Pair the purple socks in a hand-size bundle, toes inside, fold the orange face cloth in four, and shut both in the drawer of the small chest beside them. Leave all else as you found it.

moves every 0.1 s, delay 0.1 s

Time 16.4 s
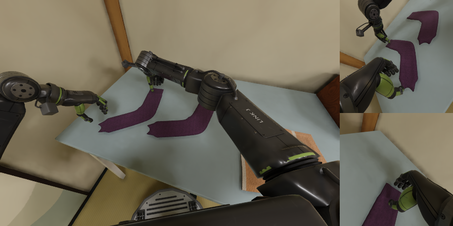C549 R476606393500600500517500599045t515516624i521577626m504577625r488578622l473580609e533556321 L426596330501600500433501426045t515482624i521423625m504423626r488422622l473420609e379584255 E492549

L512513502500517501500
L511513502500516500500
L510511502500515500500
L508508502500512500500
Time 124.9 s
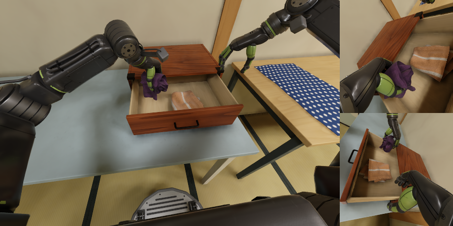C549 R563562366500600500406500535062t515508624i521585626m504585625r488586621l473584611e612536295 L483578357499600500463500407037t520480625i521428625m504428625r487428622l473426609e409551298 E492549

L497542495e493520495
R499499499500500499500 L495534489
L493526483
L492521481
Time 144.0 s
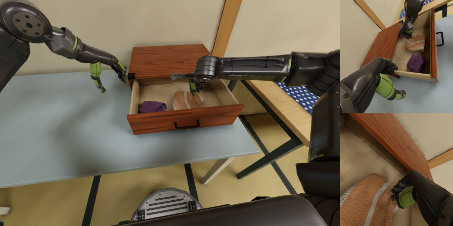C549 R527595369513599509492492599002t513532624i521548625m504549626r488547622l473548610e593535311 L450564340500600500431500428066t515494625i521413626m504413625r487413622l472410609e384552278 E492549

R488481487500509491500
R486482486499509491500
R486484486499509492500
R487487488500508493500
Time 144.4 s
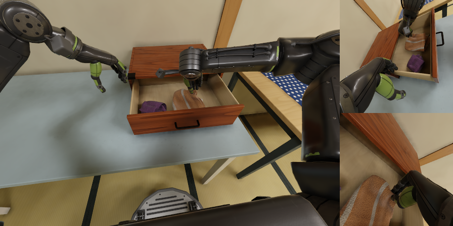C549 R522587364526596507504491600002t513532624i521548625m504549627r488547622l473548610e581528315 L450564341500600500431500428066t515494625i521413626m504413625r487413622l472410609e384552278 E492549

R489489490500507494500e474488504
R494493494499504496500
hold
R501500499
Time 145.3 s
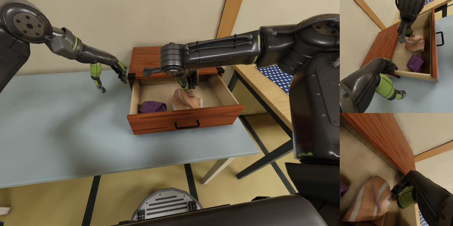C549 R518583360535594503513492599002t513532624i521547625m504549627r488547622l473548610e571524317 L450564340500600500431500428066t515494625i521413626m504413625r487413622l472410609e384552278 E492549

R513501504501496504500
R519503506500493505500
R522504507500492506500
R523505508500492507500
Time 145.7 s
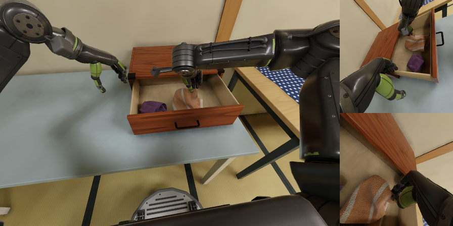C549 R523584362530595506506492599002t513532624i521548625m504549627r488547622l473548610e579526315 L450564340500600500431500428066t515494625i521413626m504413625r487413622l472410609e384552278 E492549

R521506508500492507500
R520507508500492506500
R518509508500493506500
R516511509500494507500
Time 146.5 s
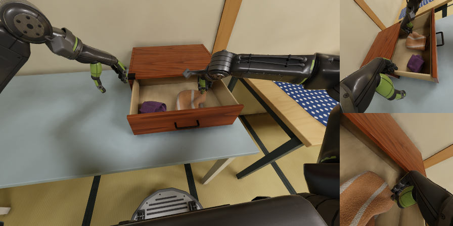C549 R537593370510599509488492599002t514532624i521548625m504549627r488547622l473548610e602536305 L450564341500600500431500428066t515494625i521413626m504413625r487413622l472410609e384552278 E492549

R508513507500497505500
R506513506500497504500
R504512505500498504500
R503511504500498504500
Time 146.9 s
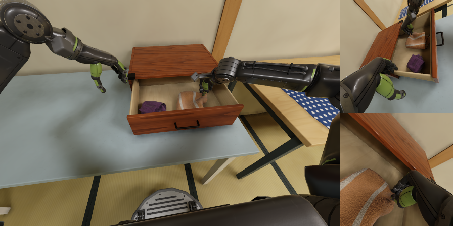C549 R540599374502600509484491598002t514532624i521548625m504549627r488547622l473548610e606540303 L450564341500600500431500428066t515494625i521413626m504413625r487413622l472410609e384552278 E492549

R502509503500498503500
R501505501
hold
hold
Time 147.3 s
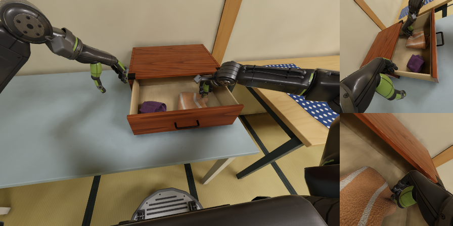C549 R541603375499600509482491598002t514532624i521548625m504549627r488547622l473548610e607543302 L450564341500600500431500428066t515494625i521413626m504413625r487413622l472410609e384552278 E492549

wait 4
Rt506540480
Rt505536484i498481491m501490494r500503500l499503500
Rt503517494i500499498m500505498r499511501l497513501
Rt501495500i500516501m500515499r499521500l497523501
Rt501487501i500521501m500517499r500521500l500520500
Rt501484501i499520499m500516498l502511499
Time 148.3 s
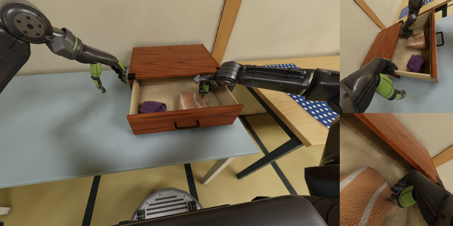C549 R541603375499600509482491598005t514535623i521554626m504556626r487557623l470560611e607543302 L450564341500600500431500428066t515494625i521413626m504413625r487413622l472410609e384552278 E492549

Rt500486501i500513499m500511500r501508499l502506499
Rt500492500i500504499l501504499
Rt500495500m500502501
R500500500501500500500
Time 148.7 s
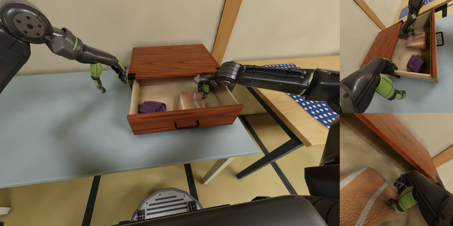C549 R541603375499600509482491598039t515519624i521573625m504573625r488572621l472573610e607543302 L450564341500600500431500428066t515494625i521413626m504413625r487413622l472410609e384552278 E492549

R500500501503500501500t500499500
R500500501504500501500
R500501501505500501500t500502500
R500500501506500501500t500503500
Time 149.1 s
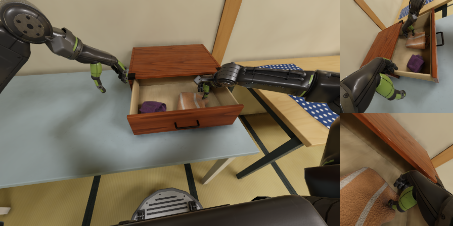C549 R541603376498599512482487598041t515516624i521572625m504573625r488573621l472575609e608544302 L450564341500600500431500428066t515494625i521413626m504413625r487413622l472410609e384552278 E492549

R500498501506500501500t500504500
R500493499505500501500t500504500
R500487496502499500500t500504500
R502479491499494499500e506489492
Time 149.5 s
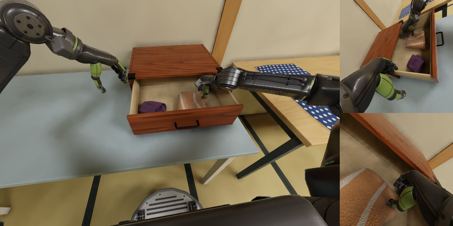C549 R541602376496598520483480596038t515519624i521572625m504573625r488573621l472575609e609545300 L450564341500600500431500428066t515494625i521413626m504413625r487413622l472410609e384552278 E492549

R503473485497488499500t500501500e510484486
R504475483496484499500e512488484
R504481486496482499500
R503486489497481498500
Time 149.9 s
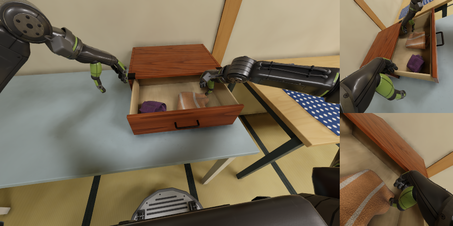C549 R542593371495599516468483593036t515522624i521572625m504573625r488573621l472575609e613540295 L450564341500600500431500428066t515494625i521413626m504413625r487413622l472410609e384552278 E492549

R503489491497481498500
R503490492498481498500
R502491491498481498500
R502492491498481498500
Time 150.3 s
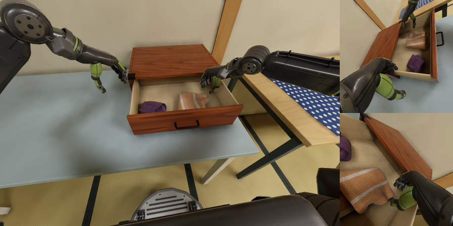C549 R543588368494599511446488583036t515522624i521572625m504573625r488573621l472575609e616540291 L450564341500600500431500428066t515494625i521413626m504413625r487413622l472410609e384552278 E492549

R502493492498481498500
R502493493498481498500
R502493493498481498500
R502494492499481498500
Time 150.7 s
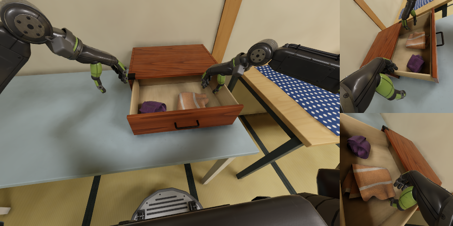C549 R544586364495600507425492566036t515522624i521572625m504573625r488573621l472575609e616541291 L450564341500600500431500428066t515494625i521413626m504413625r487413622l472410609e384552278 E492549

R502494492499481498500
R502493493499481498500
R502493493498482498500e493496508
R502494493498482498500
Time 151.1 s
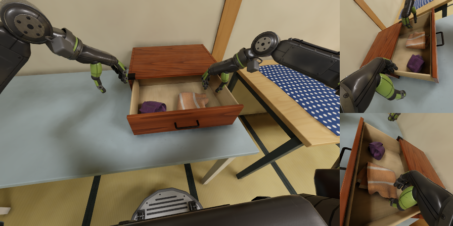C549 R546583361497600503408496539036t515522624i521572625m504573625r488573621l472575609e615542293 L450564341500600500431500428066t515494625i521413626m504413625r487413622l472410609e384552278 E492549

R502493494499483498500
R502495495499486498500
R501496496499489499500
R500497496499494499500
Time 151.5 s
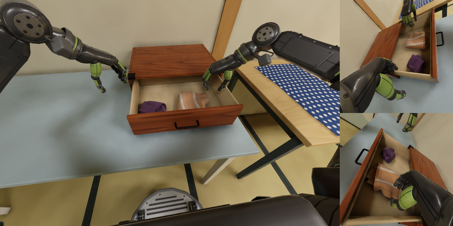C549 R547581359499600501401499516036t515522624i521572625m504573625r488573621l472575609e612540296 L450564341500600500431500428066t515494625i521413626m504413625r487413622l472410609e384552278 E492549

R500498498500498500500
hold
R500499499500500500500
hold
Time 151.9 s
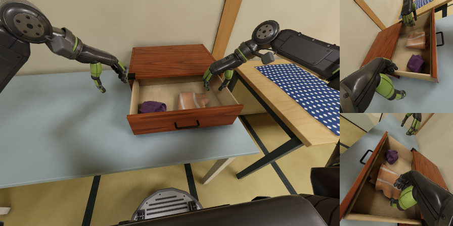C549 R547580358499600500401499510036t515522624i521572625m504573625r488573621l472575609e612540297 L450564341500600500431500428066t515494625i521413626m504413625r487413622l472410609e384552278 E492549

R499503500
R498509502
R498516505500500501500
R497521507501500502500
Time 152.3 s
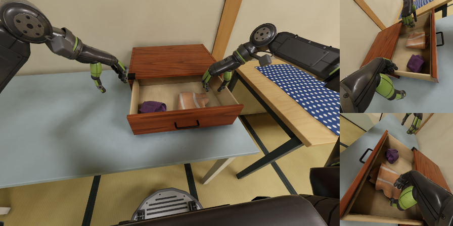C549 R546583359499600500401499510036t515522624i521572625m504573625r488573621l472575609e611541297 L450564341500600500431500428066t515494625i521413626m504413625r487413622l472410609e384552278 E492549

R497524507501500503500
R496524507e496507505
R496521506500500502500
R497517505
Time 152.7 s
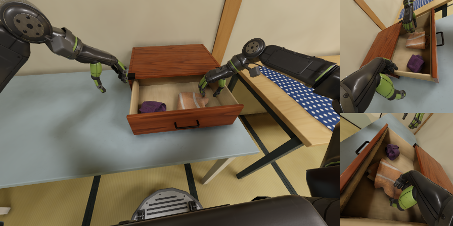C549 R545593362496600500401496510036t515522624i521572625m504573625r488573621l472575609e610545299 L450564341500600500431500428066t515494625i521413626m504413625r487413622l472410609e384552278 E492549

R499511503501500501500
hold
R500499499
hold
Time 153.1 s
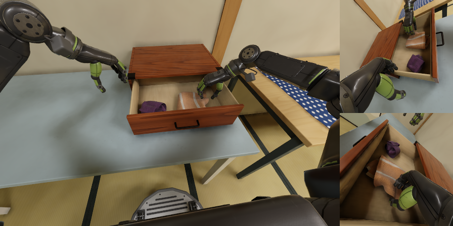C549 R544598364495600501401495510036t515522624i521572625m504573625r488573621l472575609e609547300 L450564340500600500431500428066t515494625i521413626m504413625r487413622l472410609e384552278 E492549

Rm500498500r500499500l500499500
R500502500t500504500i500496500m500495500r500496500l500495500
R500508499m500495500
R501513499t500504500i500496500m500495500r500496500l500495500
R501514499t500504500i500496500m500495500r500496500l500495500
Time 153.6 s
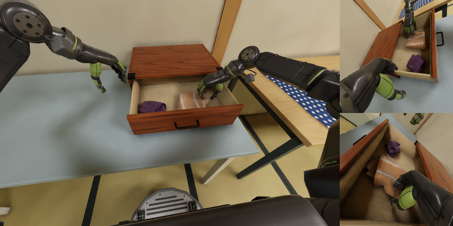C549 R544599364495600501401495510030t515524624i521570625m504569625r488570621l472571609e609548300 L450564341500600500431500428066t515494625i521413626m504413625r487413622l472410609e384552278 E492549

R501512499i500496500m500495500r500496500l500495500
R501509499t500504500i500496500m500495500r500496500l500495500
R501507499t500504500i500496500m500494500r500496500l500495500
R500506500i500496500r500496500l500495500
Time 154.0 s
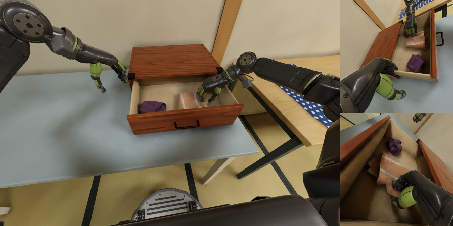C549 R544603364494600501401494510022t515528624i521566625m504564626r488565621l472565609e609550301 L450564341500600500431500428066t515494625i521413626m504413625r487413622l472410609e384552278 E492549

R500506500499500499500t500504500i500496500m500494499r500496500l501495500
R500506499t500504500i500496500m500494499r500496500l501495500
R500506499t499504500i500496500m500494499r500496500l500495500
R500506499t499504500i500496500m500495500r500496500l500495500
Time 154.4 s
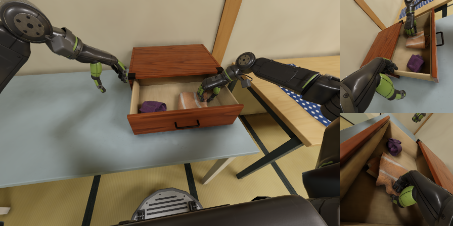C549 R544604364494600501401493510013t516532624i521563625m504558625r488561621l473559609e609550301 L450564341500600500431500428066t515494625i521413626m504413625r487413622l472410609e384552279 E492549

R500506499t500505500i500502500m500495500r500496500l500495500
R500506499t500506500m500495500r500496500l500495500
R500506499t500506500m500494500r500495500l500495500
R499506499t500506500m500494500r500495500l500496500
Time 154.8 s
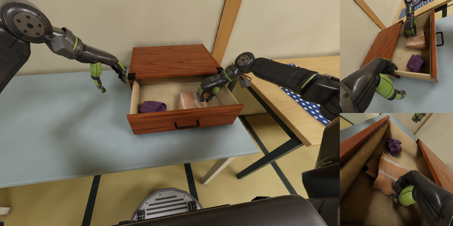C549 R543604364494600501401494510006t515536625i521560624m504553626r488556621l472553609e609550302 L450564341500600500431500428066t515494625i521413626m504413625r487413622l472410609e384552279 E492549

Rt500507499i500504501m500499499r500495500
R500506499t501508499r500495500
Rt502521492i500497499m501493496r499500500l500504500
Rt505534483i499488496m501488495r500501500
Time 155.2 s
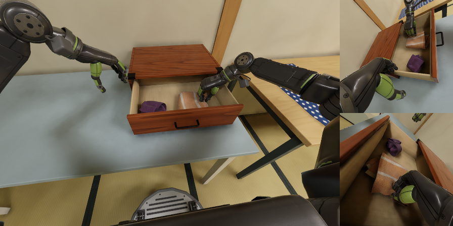C549 R542604364494600501401494510003t514538626i521560624m504553626r488550622l472549609e608550302 L450564341500600500431500428066t515494625i521413626m504413625r487413622l472410609e384552279 E492549

Rt507543474i499482493m501485493r500502500
Rt506541475
hold
hold
R499501498
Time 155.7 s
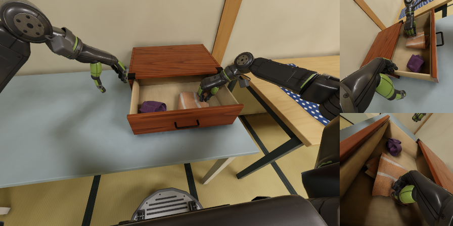C549 R542604365494600501401494510000t515542624i521559624m504552626r487551622l472553609e608550302 L450564341500600500431500428066t515494625i521413626m504413625r487413622l472410609e384552279 E492549

R496494497e498493502
R492483496
R488471495
R485464493m501484492
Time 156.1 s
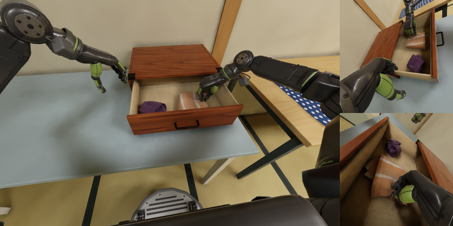C549 R541601363495600500401494510000t515542624i521559624m505553626r487551622l472553609e608548302 L450564341500600500431500428066t515494625i521413626m504413625r487413622l472410609e384552278 E492549

R484462493
R481463493
R477465493t506540476l501499500e491483505
R473467492i499482493r500499500e488481507
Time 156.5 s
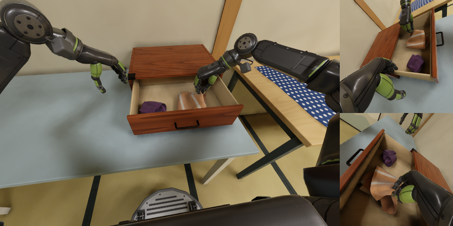C549 R534586361495600501401495510000t515543624i521560624m501552626r487551622l472553609e606543303 L450564340500600500431500428066t515494625i521413626m504413625r487413622l472410609e384552278 E492549

R470469492e486483508
R467475492e483485510
R465483493
R464493495
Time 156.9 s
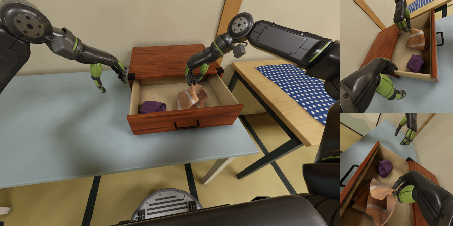C549 R523574358494600501401494510000t515543624i521560624m501552626r487550622l473552609e600535306 L450564341500600500431500428066t515494625i521413626m504413625r487413622l472410609e384552278 E492549

R465502496
R470506497
R477506497
R486503498
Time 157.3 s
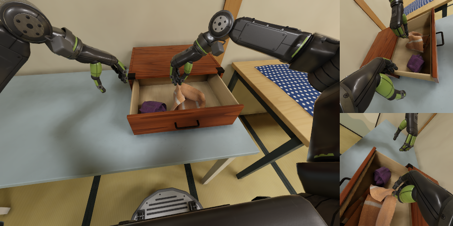C549 R507573356495600500401495510000t515543624i521560624m501552626r487550622l473552609e592533311 L450564341500600500431500428066t515494625i521413626m504413625r487413622l472410609e384552278 E492549

hold
hold
hold
hold
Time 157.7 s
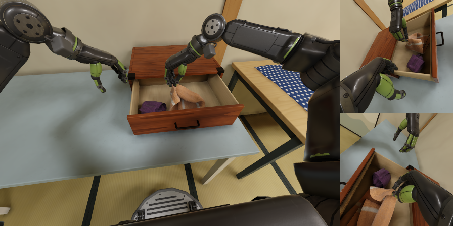C549 R503574356494600500401494510000t515543624i521560624m501552626r487550622l473552609e590533312 L450564340500600500431500428066t515494625i521413626m504413625r487413622l472410609e384552278 E492549

hold
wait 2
R507497500e503496497
R516495500
R527493501
